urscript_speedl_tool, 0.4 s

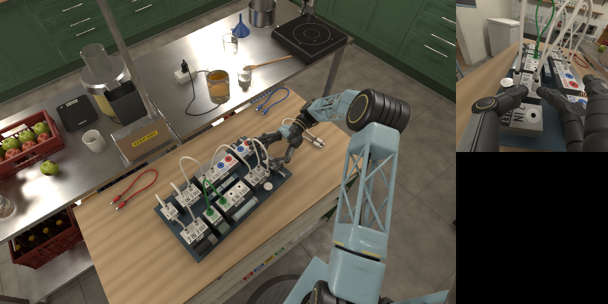R 105 992 620, -70 30 -64, -70 -13 70, 14, tips 0 -19 175, 30 101 174, 0 18 177, -30 98 174. Base. Camera 1087, -6 83 55, 100 7 0

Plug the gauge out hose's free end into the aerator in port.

speedl(in_tool([0.038, -0.139, -0.123, 0.47, -0.80, -0.29]), a=5)
rq_move(205)
set_thumb([0.000, -0.008, 0.001])
set_index([0.000, 0.022, -0.017])
set_middle([0.000, 0.007, 0.001])
set_ring([0.000, 0.041, -0.029])
set_base([0.000, 0.000, 0.000])
